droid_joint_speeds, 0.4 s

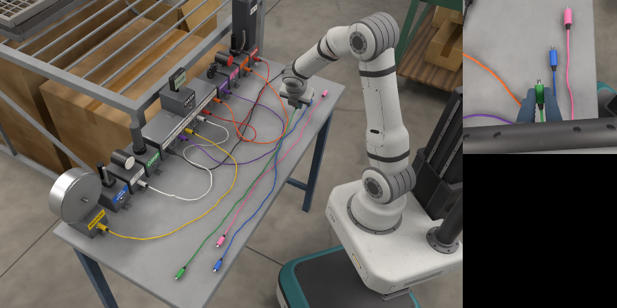R joints 75 21 123 -45 30 97, 107 -482 882, -29 -31 -91, -72 69 0, 12. Torso joints 431. Base. Camera 711 588 1956, -21 -63 -75, -95 31 0

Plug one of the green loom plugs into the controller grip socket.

[-0.07, -0.15, -0.18, 0.41, 0.02, -0.95, 1.00, 0.000, 0.000, 0.000, 0.000]
